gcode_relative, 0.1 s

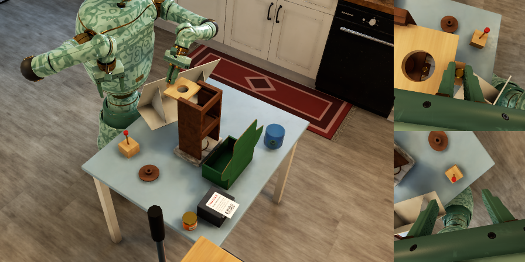R 377 -367 419, -1 0 -100, -48 -88 0, 72. L 454 -105 344, 1 -56 -83, -100 -2 0, 15. Base. Camera 1327 -1120 1402, -41 57 -72, 81 59 1

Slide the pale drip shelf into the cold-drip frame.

T2 G91 G1 X7.9 Y0.5 Z-0.1 A0.0 B0.0 C0.0 S0.0
